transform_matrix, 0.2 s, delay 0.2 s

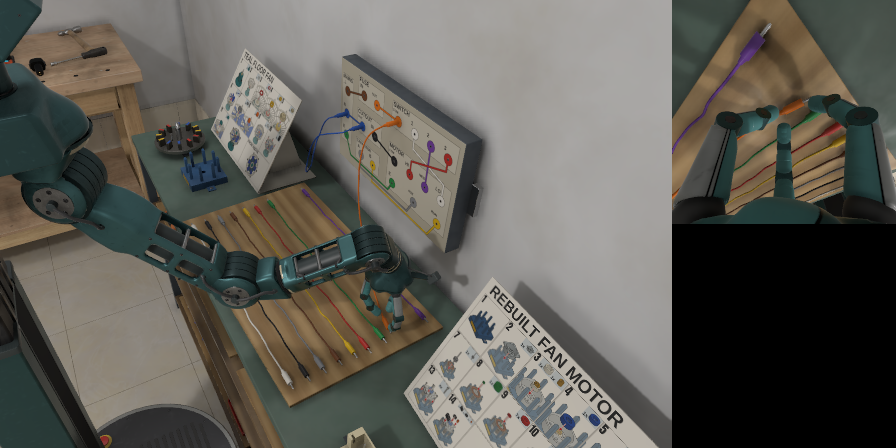R 597 -216 890, -1 -2 -100, -94 -33 1, 32, tips 0 -16 152, 35 20 153, -14 8 153. Base. Camera 121 -834 1766, 38 67 -63, 88 -48 2
matrix: 0.327 -0.945 -0.007 0.597 -0.945 -0.327 -0.022 -0.216 0.019 0.014 -1.000 0.890; gripper: 0.032; thumb: 0.000 -0.016 0.152; index: 0.035 0.020 0.153; middle: -0.014 0.008 0.153
base: 0.000 0.000 0.000

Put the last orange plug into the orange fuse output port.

matrix: 0.327 -0.945 -0.007 0.597 -0.945 -0.327 -0.023 -0.216 0.019 0.014 -1.000 0.874; thumb: 0.000 -0.016 0.153; index: 0.036 0.021 0.153
